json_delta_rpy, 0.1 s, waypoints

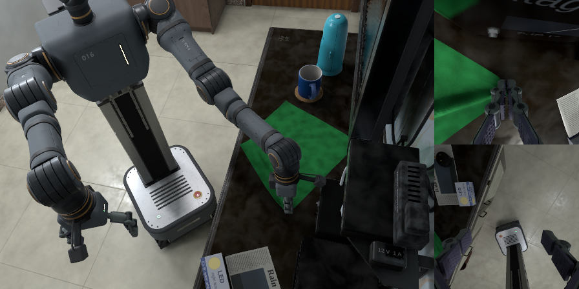R 675 -183 314, 6 0 -100, -36 -93 -2, 106. L 721 258 30, 19 -4 -98, 75 -63 17, 2. Camera 1074 -39 1029, -54 19 -82, 49 86 -13

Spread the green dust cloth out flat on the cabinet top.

{"right": {"position": {"x": -0.9, "y": -0.1, "z": -0.5}, "rotation": {"roll": 0.0, "pitch": 0.2, "yaw": 0.7}}, "left": {"position": {"x": 0.4, "y": 2.4, "z": -0.5}, "rotation": {"roll": -0.1, "pitch": -0.2, "yaw": 0.1}, "grip": 0.00}}
